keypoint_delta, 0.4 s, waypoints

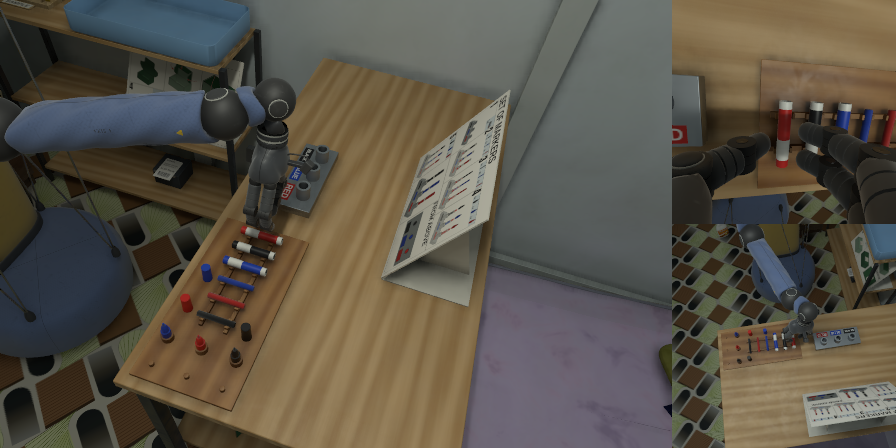R -78 799 703, -5 98 -18, -30 -19 -94, 27, tips 0 -25 177, 15 24 178, -15 24 178. Base. Camera 886, 6 76 65, 100 -8 0

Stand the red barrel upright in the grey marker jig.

R499541493502500502499498494t500502500i500499500m500499500
